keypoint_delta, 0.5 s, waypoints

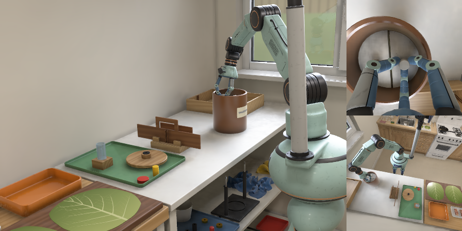R 231 497 1982, -23 96 -17, -41 6 91, 18, tips 0 -19 146, 16 8 147, -12 7 145. Base. Camera 666, -1 29 96, 100 5 0

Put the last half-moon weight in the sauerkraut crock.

R500499500503499492496500507t500498500i503502500m494503501
